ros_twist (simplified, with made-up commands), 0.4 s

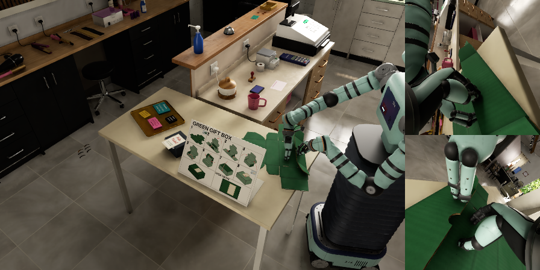R 492 17 875, 1 0 -100, 6 100 0, 45, tips 14 10 104, 17 68 105, 4 67 105. L 427 32 907, 42 6 -91, -15 99 0, 0, tips 11 -39 103, 18 -40 105, 3 -37 102. Base. Camera 728 1325 2113, 14 -74 -65, -99 -16 -2

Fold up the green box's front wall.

right_twist: {linear: {x: 0.000, y: 0.000, z: 0.000}, angular: {x: 0.00, y: 0.00, z: 0.00}}
right_gripper: {position: 0.042}
right_thumb: {thumb_x: -0.003, thumb_y: 0.005, thumb_z: 0.001}
right_index: {index_x: 0.000, index_y: 0.000, index_z: 0.000}
right_middle: {middle_x: 0.000, middle_y: 0.000, middle_z: 0.000}
left_twist: {linear: {x: 0.002, y: 0.001, z: -0.022}, angular: {x: 0.00, y: 0.00, z: 0.00}}
left_gripper: {position: 0.000}
left_thumb: {thumb_x: 0.000, thumb_y: 0.001, thumb_z: 0.002}
left_index: {index_x: 0.000, index_y: 0.000, index_z: 0.000}
left_middle: {middle_x: 0.000, middle_y: -0.002, middle_z: 0.000}
cmd_vel: {linear: {x: 0.000, y: 0.000}, angular: {z: 0.000}}
